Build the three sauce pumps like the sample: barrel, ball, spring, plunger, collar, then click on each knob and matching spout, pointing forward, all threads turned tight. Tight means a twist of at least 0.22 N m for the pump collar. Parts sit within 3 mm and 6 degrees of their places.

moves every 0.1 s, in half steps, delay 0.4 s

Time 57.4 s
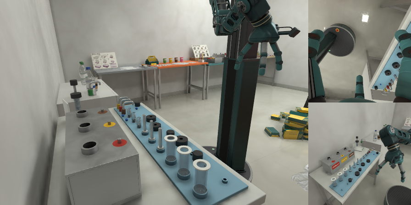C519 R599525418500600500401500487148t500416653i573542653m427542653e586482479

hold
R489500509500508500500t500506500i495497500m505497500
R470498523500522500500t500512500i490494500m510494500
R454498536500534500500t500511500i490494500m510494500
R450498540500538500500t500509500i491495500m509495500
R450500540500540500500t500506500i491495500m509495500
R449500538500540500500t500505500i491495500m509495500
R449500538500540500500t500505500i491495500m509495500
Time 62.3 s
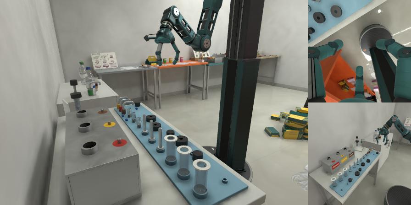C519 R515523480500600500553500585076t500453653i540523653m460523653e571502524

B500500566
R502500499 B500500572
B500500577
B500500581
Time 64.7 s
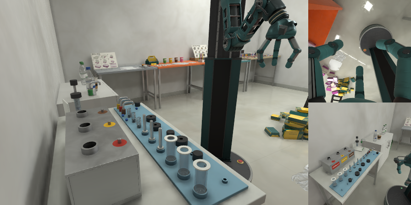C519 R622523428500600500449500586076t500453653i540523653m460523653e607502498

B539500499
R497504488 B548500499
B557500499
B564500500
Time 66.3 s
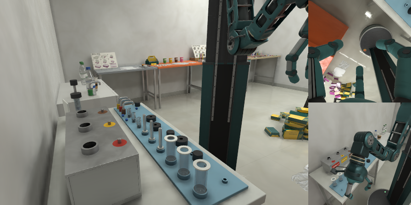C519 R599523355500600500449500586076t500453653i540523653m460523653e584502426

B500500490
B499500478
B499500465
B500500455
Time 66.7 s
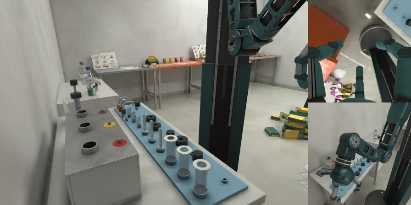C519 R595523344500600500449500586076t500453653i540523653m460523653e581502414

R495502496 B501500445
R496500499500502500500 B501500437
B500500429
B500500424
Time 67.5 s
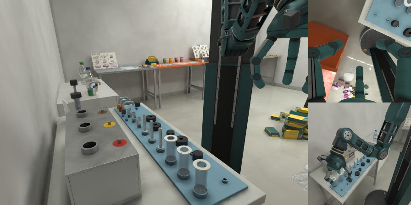C519 R566523346500600500473500596076t500453653i540523653m460523653e569502417

B500500420
B500500425
B500500431
B500500439
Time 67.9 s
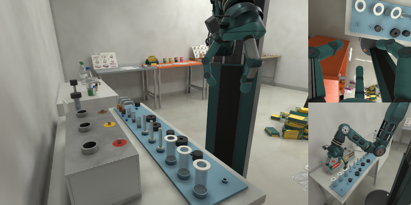C519 R541523353500600500496500600076t500453653i540523653m460523653e560502422

B500500449
R502500499 B500500458
B500500469
R502500499 B500500481
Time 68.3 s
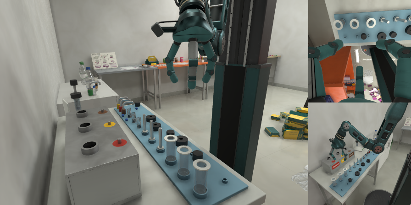C519 R520523365500600500517500598076t500453653i540523653m460523653e553502428

hold
R501500497500498500500
hold
hold
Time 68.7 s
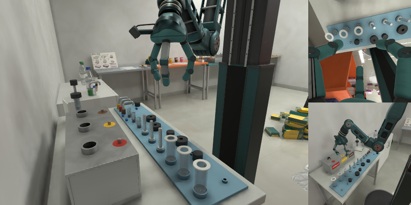C519 R510523373500600500528500596076t500453653i540523653m460523653e551502431

hold
hold
E497500
E480499
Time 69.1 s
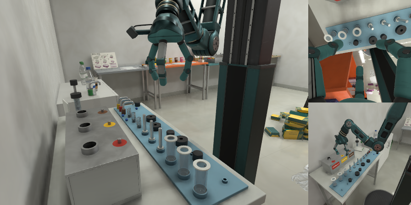C519 R510523373500600500528500596076t500453653i540523653m460523653e551502431

E449498
E414496
E385495
E372494
E376495
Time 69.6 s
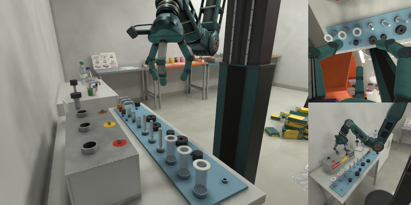C519 R510523373500600500528500596076t500453653i540523653m460523653e551502431

E398496
E434497
hold
hold
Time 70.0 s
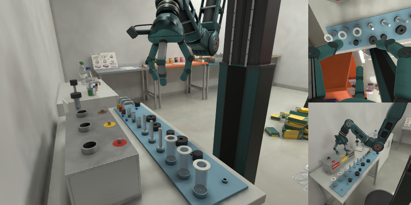C519 R510523373500600500528500596076t500453653i540523653m460523653e551502431

hold
hold
hold
hold
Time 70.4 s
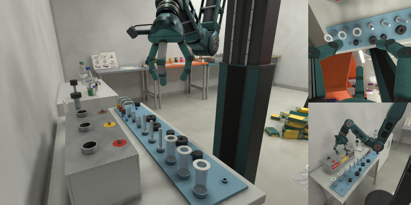C519 R510523373500600500528500596076t500453653i540523653m460523653e551502431

hold
R500506500e500506500
R500518500e500518500
R500532500e500532500
R500542500e502542501
R500552500e503546503
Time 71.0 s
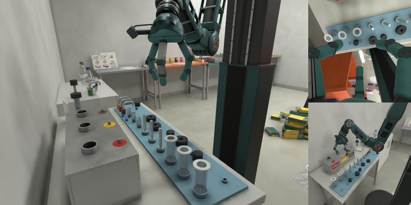C519 R510523373500600500528500596076t500453653i540523653m460523653e551502431

R500554500e503546503
R500550500e503546503
R500544500e500544500
R500544500e500544500
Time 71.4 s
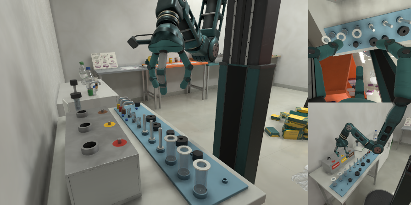C519 R510532373500600500528500596076t500453653i540523653m460523653e551510431

R500544500e500544500
R500542500e500544500
R500540500e498544499
R500540500e498544499
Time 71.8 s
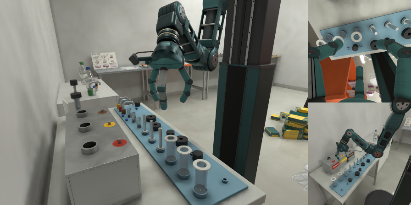C519 R510542373500600500528500596076t500453653i540523653m460523653e551519432

R500544500e500544500
R500544500e500544500
R500542500e498544499
R500532500e495542496
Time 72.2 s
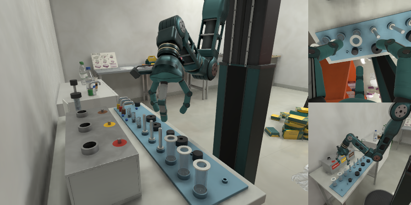C519 R510550373500600500528500596076t500453653i540523653m460523653e551528432

R500518500e495528496
hold
hold
hold
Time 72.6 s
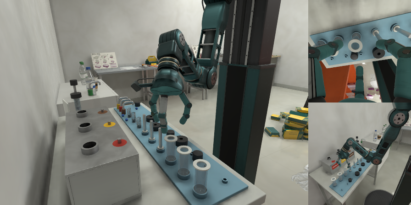C519 R510559373500600500528500596076t500453653i540523653m460523653e551537431

hold
hold
R506530490t500505500i496497500m504497500
R513556479t500511500i491495500m509495500
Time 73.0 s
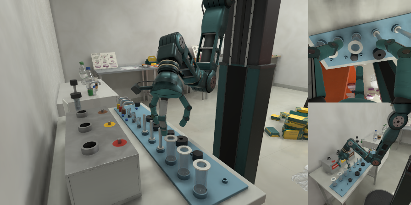C519 R510559373500600500528500596076t500453653i540523653m460523653e551538431

R513564484502500501500t500512500i490494500m510494500
R505552493t500513500i489494500m511494500
R500532500t500513500i489494500m511494500
R499512502t500513500i489494500m511494500
Rt500506500i490494500m510494500
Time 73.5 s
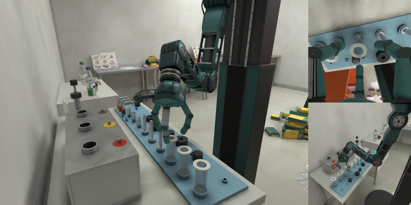C519 R512568370500600500528500596059t500463653i533519653m467519653e553539433

Rt500505500i495497500m505497500
Rt500503499i498499499m502499499
Rt500507498i494497497m506497497
Rt500509496i490494494m510494494
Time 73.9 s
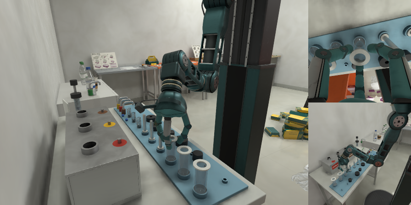C519 R512572370500600500528500596030t500478653i521512653m479512653e555540434

Ri489494494m511494494
Rm510494495
Ri490495496
hold
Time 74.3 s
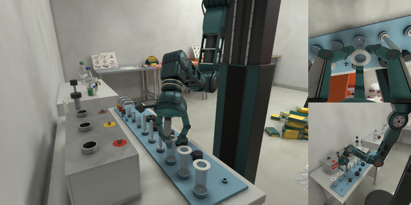C519 R512572370500600500528500596025t500480652i519511652m482511652e555540434

hold
hold
R500484500
R498464499500502500500
R488444493497504501500
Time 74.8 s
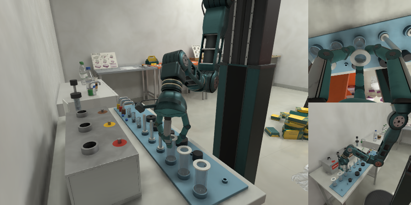C519 R512572370500600500528500596024t500481652i518511652m482510652e555540434

R473434487497506503500
R455426479495506507500
R441426471495508507500t500508497i489495495m510496496
R433428468495508507500i489495495m510496496
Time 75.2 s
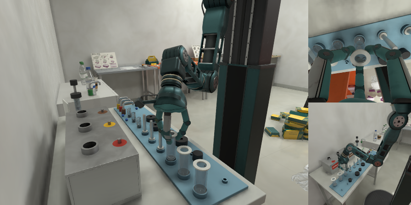C519 R511567370500600500529500596024t500481652i518511652m482510652e554539433

R430430466495508507500i489495496m510496496
R430432466495508507500i489495496m511496496
R428432466495508507500i489496496m511496496
R426436465493508506500i489496495m511496496
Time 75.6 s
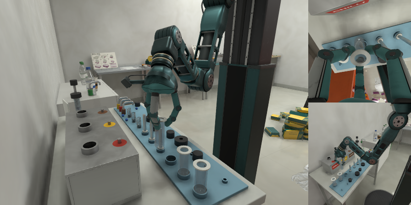C519 R500551364495600496534505594024t500481652i518511652m482511652e543534422

R424444464492508508500i489496495m511496496
R420460462494508508500i489496495m511496496
R419474460495508507500i489496495m511496495
R426492465495508507500i489496495m511496495
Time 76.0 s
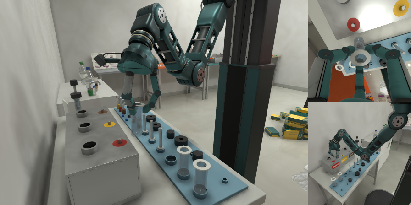C519 R485537357491599493539510591024t500481652i518511652m482511652e531525412

R438502472496506505500i489496495m511496495
R455508479496504505500i489496495m511496495
R468506484i489496495m511497495
R484506491i489496495m511497495
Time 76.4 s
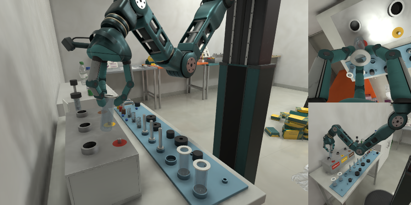C519 R468531349486599490544515589024t500481652i518511652m482510652e522516407

Ri489496495m511497495
R500500500i489496495m511497495
Ri489496495m511497495
R502502501i489497495m511497496
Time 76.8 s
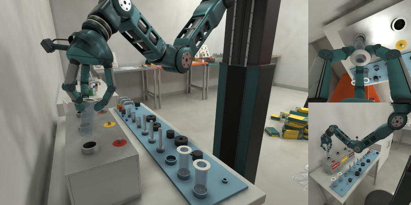C519 R461532345484598489545517588024t500481652i518511652m482510652e519513405

R504514502500502500500i489497495m511497496
R508524501i489497495m511497496
R508526501i489497495m511497495
R504522500i488497495m511497495
R500516500i488497495m512497495
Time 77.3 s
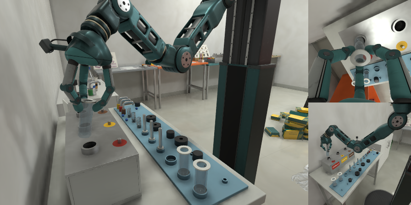C519 R461533345484598489545518588024t500481652i518511652m482511652e520514406

R500512500i488497495m511497495
R503508503i488497495m511497495
R506504507501500498500i488497495m511497495
R500500500508500490500i488497495m511497495
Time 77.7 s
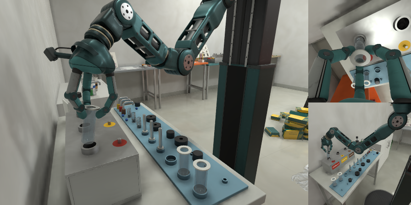C519 R462538346484598489546517587024t500481652i518511652m482511652e522516407

R489500489516500483500i488497495m511497496
R484502482519500480500i488497495m512497496
R484504482519500480500i488497495m512497496
R488510488514500486500i488497495m512497495
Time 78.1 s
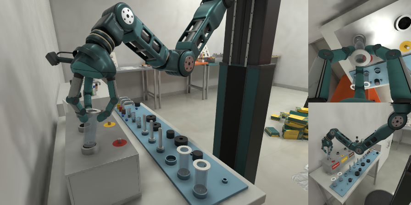C519 R463539346485598489546516587024t500481652i518511652m482511652e521516407

R493518495507500494500i488497495m512497495
R498534499i488497495m512497495
R500546500500500500500i488497495m512497495
R500550500t500507497i488497495m512497495
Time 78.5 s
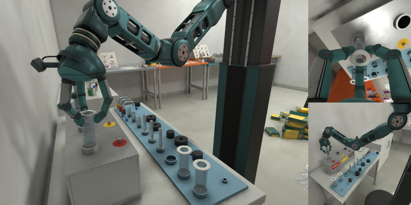C519 R460540343499600503547498588024t500481652i518511652m482511652e514503400

R500542500i488497495m512497495
R500530500i488497495m512497495
R500522500i488497495m512497495
Ri488497495m512497495
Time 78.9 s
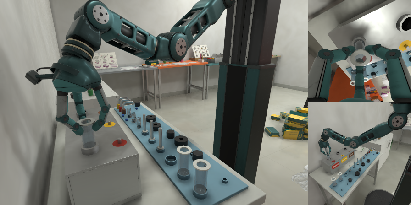C519 R460547343500600505547496588024t500481652i518511652m482510652e515504400

R500504500i488497495m512497495
Ri488497495m512497495
Ri488497495m512498495
Rt500505498i491498497m509498497
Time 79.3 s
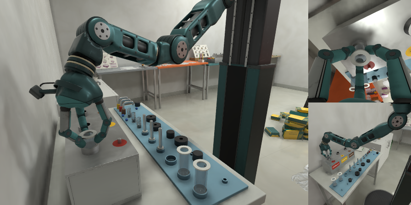C519 R460553343500600505547496588024t500481652i518511652m482510652e515505401

Rt500502499i497499499m503499499
Rt500499500i501500500m499500500
Rt500499500i501501500m499501500
Rt500498500i501501500m499501500
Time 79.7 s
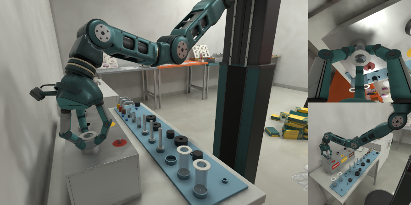C519 R459554343500600505547496588025t500480652i518511652m482510652e515505401

Rt500498500i502501500m498501500
Rt500494500i505503500m495503500
Rt500489500i510505500m491505500
Rt500489500i509505500m491505500
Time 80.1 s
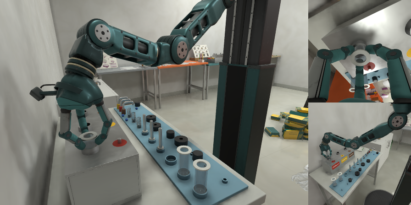C519 R460554343500600505547496588029t500479652i520512652m480512652e515505401

hold
Ri502501500
hold
hold
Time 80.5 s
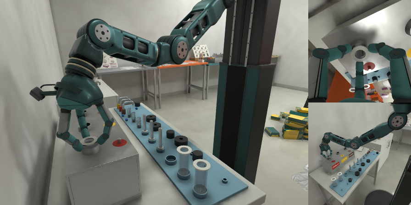C519 R460554343500600505547496588048t500468652i528516652m472516652e515505401

hold
hold
R513486499500496500500t500494500i505503500m495503500
R533472499500492500500
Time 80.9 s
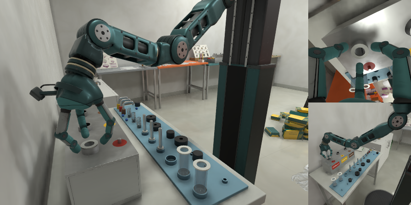C519 R460554343500600505547496588053t500465652i530517652m469518653e515505401

R563474494498488499500
R589488494498484499500
R605500492498480499500
R610504492498478499500
R612506492499478497500
